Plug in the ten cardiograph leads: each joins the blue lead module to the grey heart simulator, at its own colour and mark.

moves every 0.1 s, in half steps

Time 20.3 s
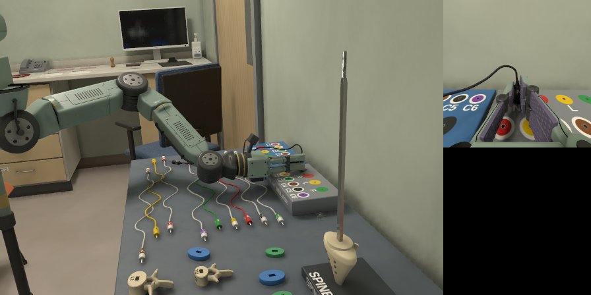C518 R545599520599504516516499401011e427551562

R498528500
R500530500
hold
R500504502499500504500
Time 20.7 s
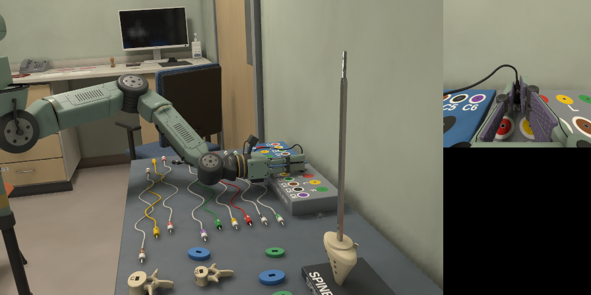C518 R545599520599503516516499401011e427552562

hold
hold
hold
hold
hold
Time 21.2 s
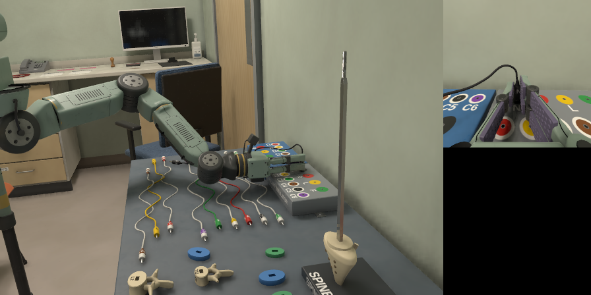C518 R545599520599504516516499401011e426551563

R498500500499500504500
R498498502
R498496502
hold
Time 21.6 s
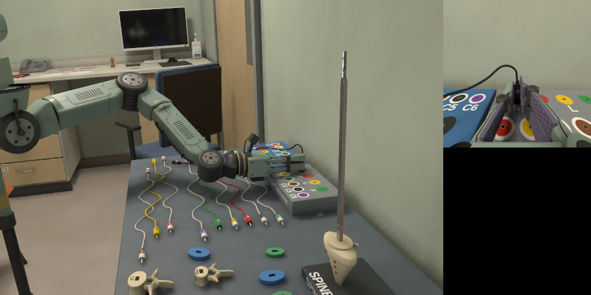C518 R545599520599506516516498401011e426550563

hold
R498498500
R498498500502500500510
R498500502502500502508
hold
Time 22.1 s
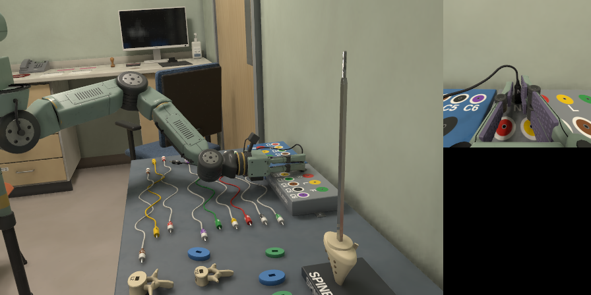C518 R545599521599506516516499401018e426550563

R500500500500500500500
R498500498
R485498497
R473494495498498500500
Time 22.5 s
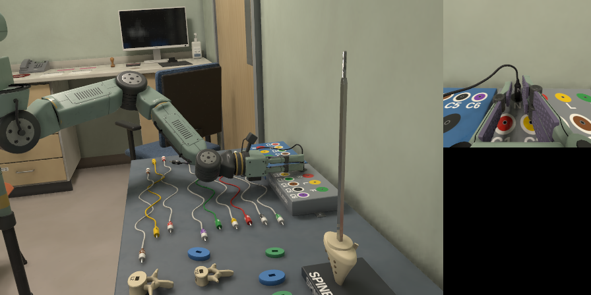C518 R543599520599506516516499401019e425550563

R476480495487492507500
R485468495476484513500
R487462496473482516500
R487466495473480518500
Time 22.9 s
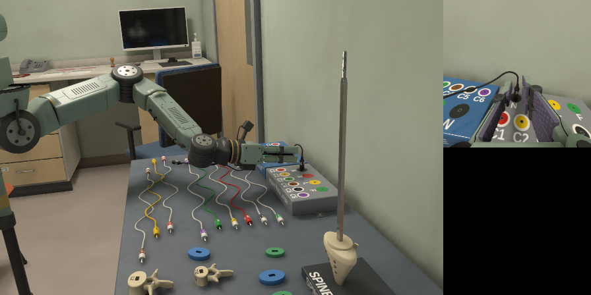C518 R539592519595519524527484405019e424544564

R487468495473480518500
R485468489471480518500e502464487
R482468489473480518500e500468490
R479468488473482518500e498474492
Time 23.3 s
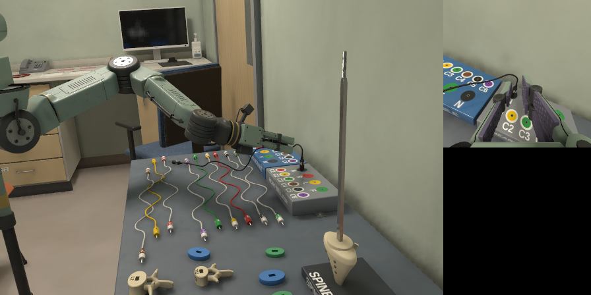C518 R535585517587537532544470415019e424537562

R477472488471482518500e496472493
R475474487473480518500e500476490
R467474480473480518500
R462476475473482520500
